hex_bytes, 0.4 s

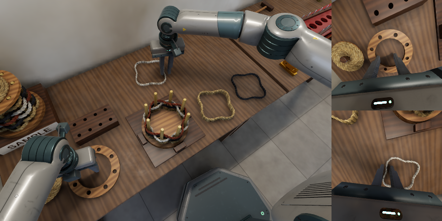R 32 657 541, 0 100 0, -98 0 -22, 22. L -236 657 95, -1 100 0, 94 1 33, 50. Base. Camera 701, 5 89 45, 100 -5 0

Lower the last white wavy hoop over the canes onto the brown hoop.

8017FD86B8127FA7FDD358008008008008008009C8800800800
